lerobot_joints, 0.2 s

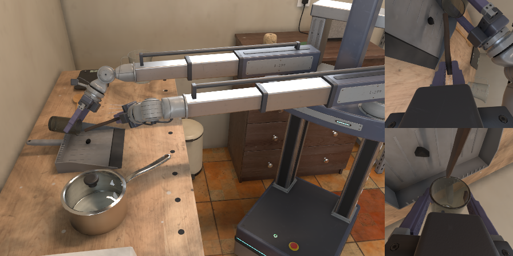R joints 41 174 174 26 -51 -169, 782 -700 85, 70 -16 -69, 65 53 54, 60. L joints -40 211 219 54 -62 17, 667 -564 126, -9 -85 -52, -10 -52 85, 11. Torso joints 643. Camera 1253 237 757, -64 -51 -58, -62 79 0
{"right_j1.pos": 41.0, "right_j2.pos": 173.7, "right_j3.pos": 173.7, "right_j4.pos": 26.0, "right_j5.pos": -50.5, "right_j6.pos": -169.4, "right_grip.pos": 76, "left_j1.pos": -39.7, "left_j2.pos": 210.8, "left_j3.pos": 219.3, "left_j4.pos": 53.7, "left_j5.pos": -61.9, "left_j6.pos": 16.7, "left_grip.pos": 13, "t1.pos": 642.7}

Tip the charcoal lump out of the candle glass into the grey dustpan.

{"right_j1.pos": 41.0, "right_j2.pos": 173.5, "right_j3.pos": 173.4, "right_j4.pos": 26.0, "right_j5.pos": -50.4, "right_j6.pos": -169.5, "right_grip.pos": 66, "left_j1.pos": -39.6, "left_j2.pos": 209.5, "left_j3.pos": 218.0, "left_j4.pos": 53.7, "left_j5.pos": -62.1, "left_j6.pos": 16.6, "left_grip.pos": 0, "t1.pos": 642.7}
